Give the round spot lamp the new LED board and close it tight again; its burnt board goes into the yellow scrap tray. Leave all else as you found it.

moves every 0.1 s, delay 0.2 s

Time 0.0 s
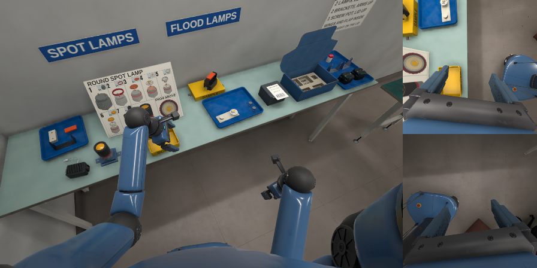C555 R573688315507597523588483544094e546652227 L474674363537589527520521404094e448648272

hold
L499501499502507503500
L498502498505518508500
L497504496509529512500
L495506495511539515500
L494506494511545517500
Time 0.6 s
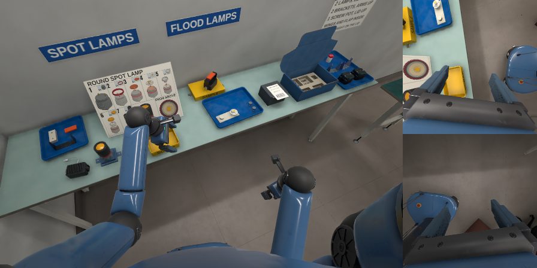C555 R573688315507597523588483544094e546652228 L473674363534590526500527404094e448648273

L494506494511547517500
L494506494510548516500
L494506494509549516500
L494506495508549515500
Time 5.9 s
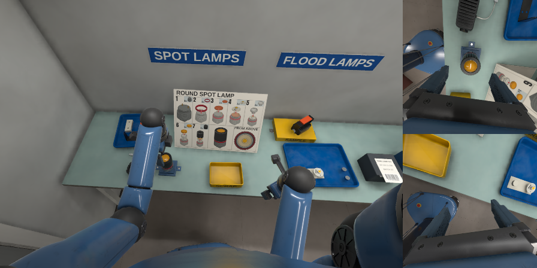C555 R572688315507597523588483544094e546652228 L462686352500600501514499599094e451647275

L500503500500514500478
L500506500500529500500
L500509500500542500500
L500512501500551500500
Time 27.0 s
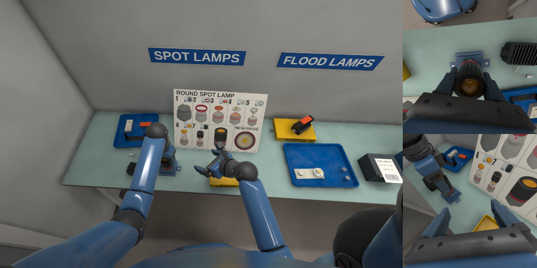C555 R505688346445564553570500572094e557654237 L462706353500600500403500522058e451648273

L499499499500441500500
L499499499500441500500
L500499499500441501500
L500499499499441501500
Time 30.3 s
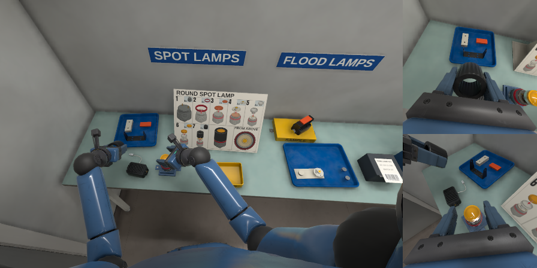C555 R461691353434564538550500586062e545654264 L410686361500570572600502499058e443655246

hold
hold
hold
hold
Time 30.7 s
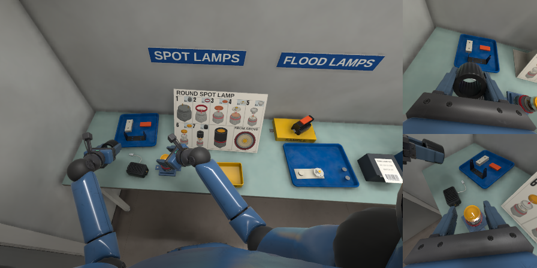C555 R461691353434564539550500586062e545654264 L406686361499564577600500501058e442655246

R498505501
R496512503
R496517503
R498519501
R500517500
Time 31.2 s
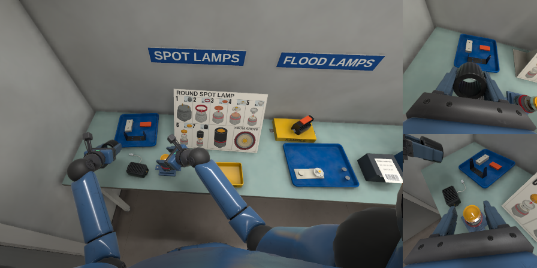C555 R461693354434564538550500586062e544654265 L406686362500564577600500501058e442655246

R501511500
R500505500
hold
hold
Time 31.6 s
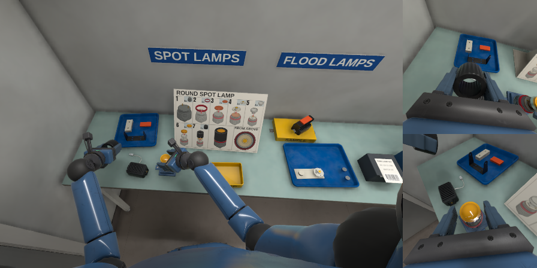C555 R460700354434564538550500586062e544653265 L406686361500564577600500501058e442655245

R501500500500500500478
hold
R500499499
hold
hold
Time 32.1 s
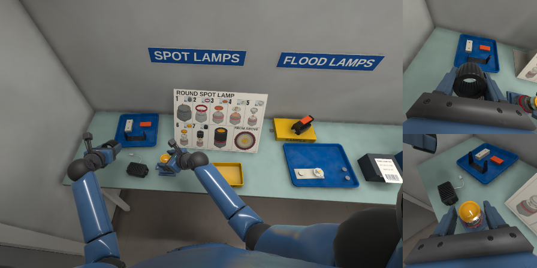C555 R460701354434564539550500586057e544653266 L406686361500564577600500501058e442655246

hold
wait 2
R500494500
R502488500
R509483500500501500500
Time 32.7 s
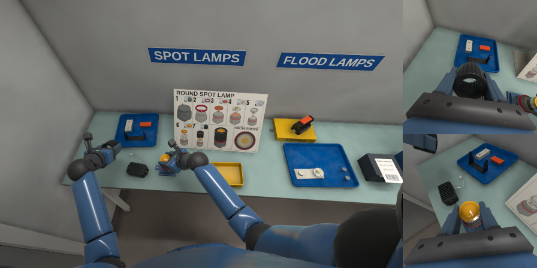C555 R460700354434564538550500586044e544653265 L406686361500564577600500501058e442655246

R519482501500503500500
R536489503500508500500
R553498504500513500500
R561502504500515500500
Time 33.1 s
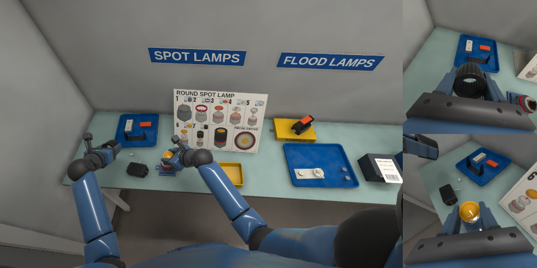C555 R466693354435564541554500584044e546654263 L406686361500564577600500501058e443655245

R563503504501515500500
R563504505501516500500
R562504505500516499500
R562504504500515499500
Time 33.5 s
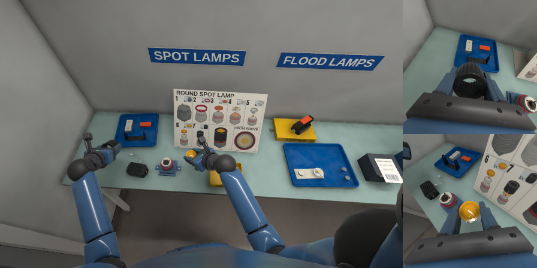C555 R493694356445564554571501571044e553655251 L406686362500564577600500501058e442655246

R563504504500515500500
R564504504500515500500
R564504504500515499500
R564504504500516499500
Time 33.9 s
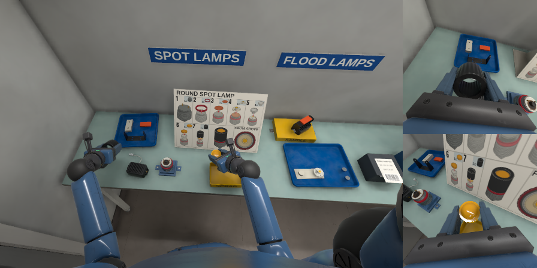C555 R520696358459564565585501553044e555654241 L406686361500564577600500501058e442655246

R564504504500516499500
R564504503500515500500
R564506503500515500500
R561512503500515499500
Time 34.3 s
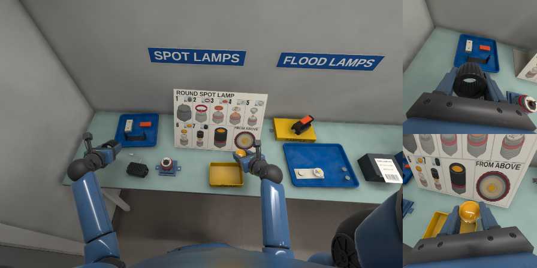C555 R548697359475564572595501533044e552654237 L406686362500564577600500501058e442655246

R556519503500515499500
R537528502
R517535501500503499500
R505532500
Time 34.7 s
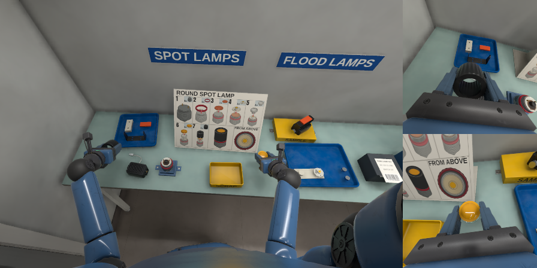C555 R573704360490564576599501512044e549654241 L406686361500564577600500501058e442655246

R501523500
R500515500
R500509500
hold
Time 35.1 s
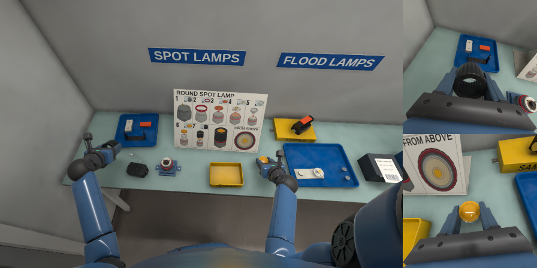C555 R575716360491564576599500511044e551655244 L406686361500564577600500501058e442655245

R501501500
hold
hold
R500500500500501500517
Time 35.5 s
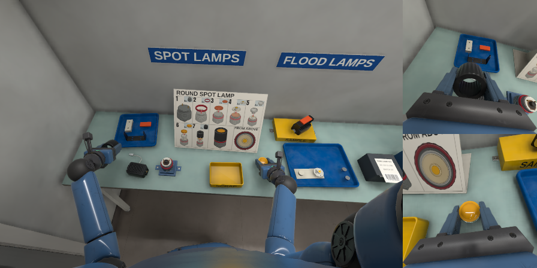C555 R575718360491564576599500511044e551655245 L406686362500564577600500501058e442655246

hold
hold
hold
hold
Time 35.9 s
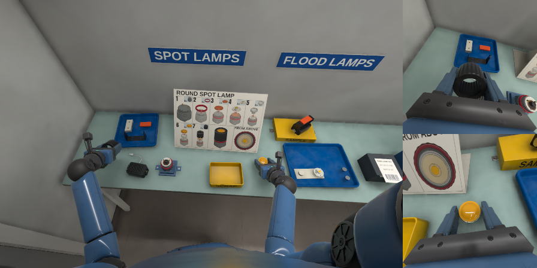C555 R575718360492564576599500510060e551655245 L406686361500564577600500501058e442655246

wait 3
R500498500
R500491500
R500481500
R500466500
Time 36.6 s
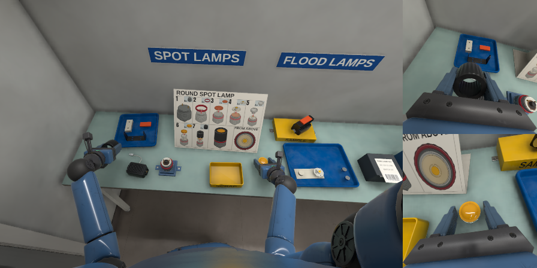C555 R575717360492564576599500511061e551655245 L406686361500564577600500501058e442655246

R497455499500499500500
R480457498498495499500
R461466498496491498500
R448481498495488498500
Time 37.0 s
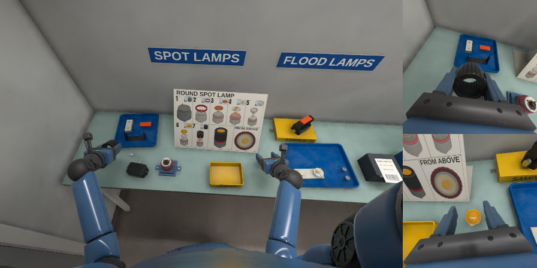C555 R574702360491565576599500512061e549654242 L406686362500564577600500501058e442655246

R440493498495486498500
R437499497496484498500
R437500497496484499500
R437501496496484499500
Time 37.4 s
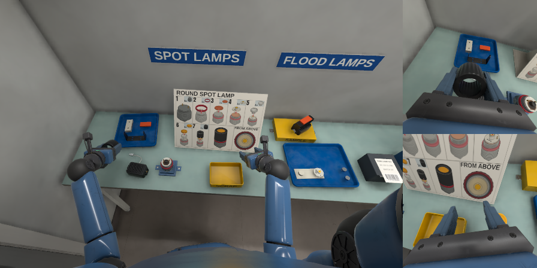C555 R550694359480571568595497530061e551654239 L406686362500564577600500501058e442655246

R436500496497483499500
R436500496498483500500
R436500497498484501500
R436500497498484501500
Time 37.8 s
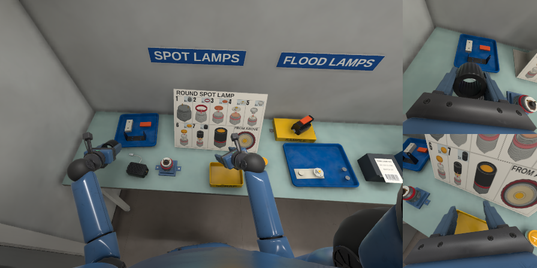C555 R523694357467574558585497552061e554655243 L406686362499564577600500501058e442655246

R436500496499483501500
R436499496500483502500
R437499496500484503500
R439499496501484503500
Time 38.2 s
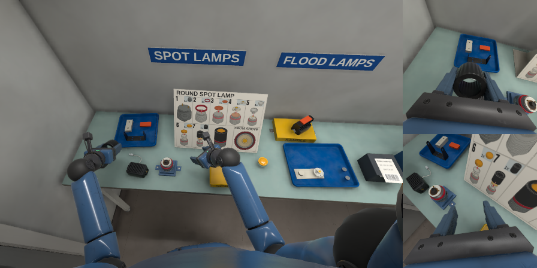C555 R495694356454575547570499571061e553655253 L406686361499564577600500501058e442655246

R441499496501485503500
R450501497502487503500
R460503497502489503500
R476506499501493502500
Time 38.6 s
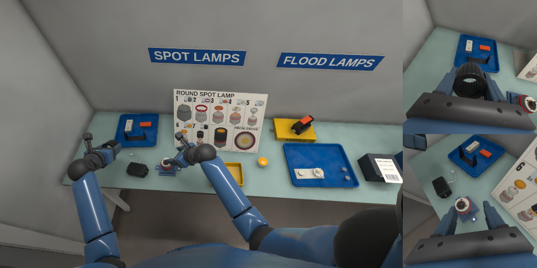C555 R469694354442573536553500585061e546654264 L406686361499564577600500501058e442655246

R490509500
R497506499
hold
hold
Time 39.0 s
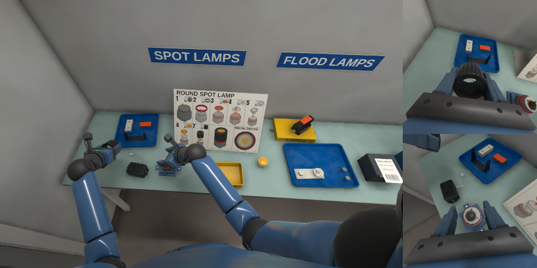C555 R460697354438571532546500589061e542653269 L406686361500564577600500501058e442655245

hold
hold
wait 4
R500506500500500500470
R500512501
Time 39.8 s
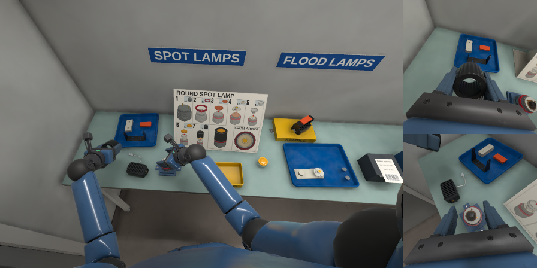C555 R460697354437571532546500589061e542653269 L406686361500564577600500501058e442655246

R500513501
R500510500
R500505500
R500501500
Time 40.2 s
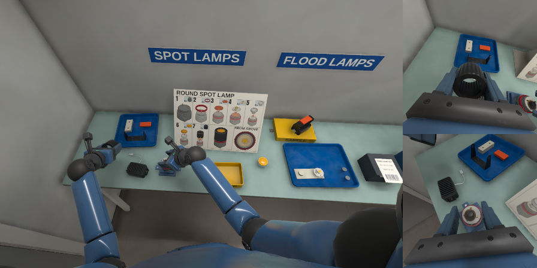C555 R460702354437571532546500589045e541652269 L406686361500564577600500501058e442655246

hold
R500500499500500500481
hold
R500499500
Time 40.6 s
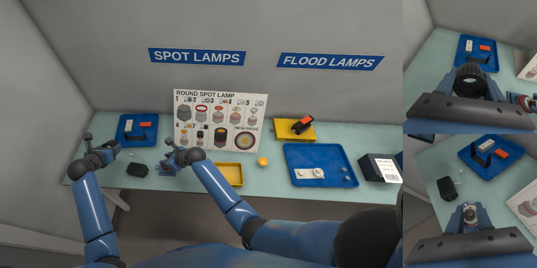C555 R460702354437571532546500589024e541652269 L406686362500564577600500501058e442655246

hold
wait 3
R500498500
R500497500
R500497500
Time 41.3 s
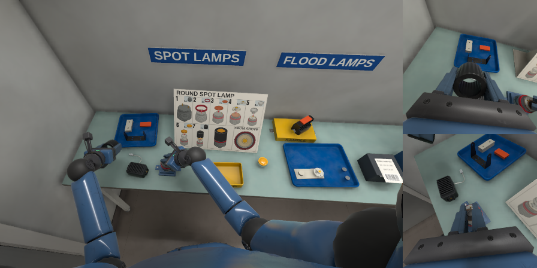C555 R460702354437571532546500589015e541652269 L406686361500564577600500501058e442655246

R500497500
hold
hold
hold
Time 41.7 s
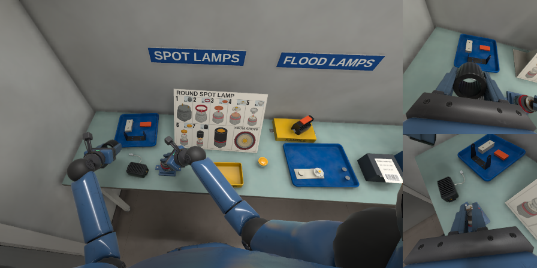C555 R460701354437571532546500589015e541652269 L406686361500564577600500501058e442655246

R500500499500500500513
hold
hold
hold
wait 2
